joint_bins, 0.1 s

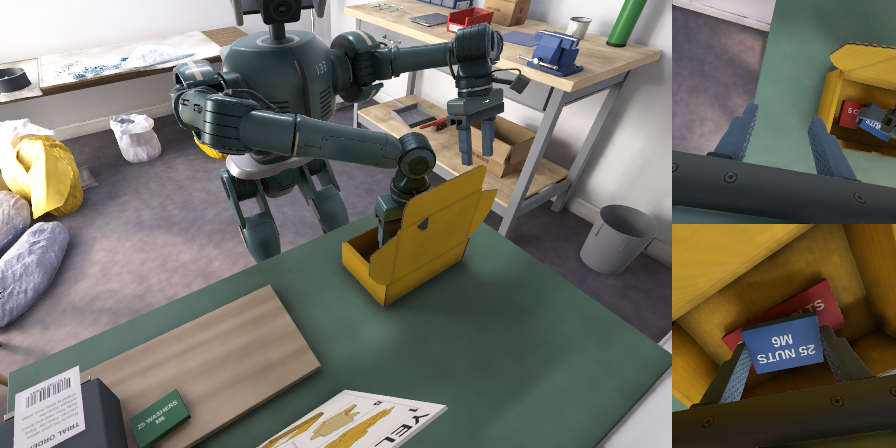R joints 107 5 -112 71 -68 77 -103, 511 12 49, 1 0 -100, -27 -96 0, 69. L joints 104 49 -81 106 -92 95 -122, 492 212 183, 34 0 -94, 2 -100 1, 52. Torso joints 279. Base. Camera 890 -380 580, -63 39 -67, 54 84 -1

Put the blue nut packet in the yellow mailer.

126 127 127 127 127 127 128 190 128 128 128 128 128 128 128 122 128 128 128 128
